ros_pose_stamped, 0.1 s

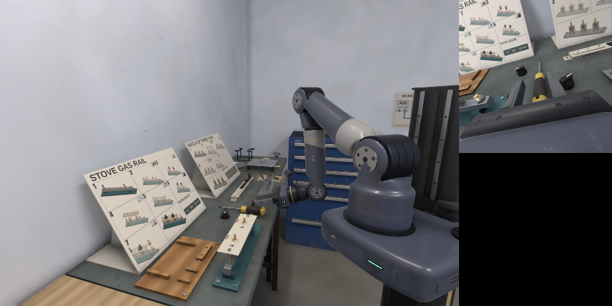R 206 -386 61, 77 -58 -27, -61 -80 1, 47. Base. Camera 631 390 438, -36 -91 -20, -93 37 -2
pose: {position: {x: 0.2063, y: -0.3855, z: 0.0606}, orientation: {x: 0.756, y: -0.252, z: 0.572, w: 0.196}}
gripper: {position: 0.0470}
base: {forward: 0.0000, left: 0.0000, turn_left: 0.000}

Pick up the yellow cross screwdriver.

pose: {position: {x: 0.2063, y: -0.3859, z: 0.0553}, orientation: {x: 0.705, y: -0.261, z: 0.618, w: 0.230}}
base: {forward: 0.0000, left: -0.0002, turn_left: 0.000}
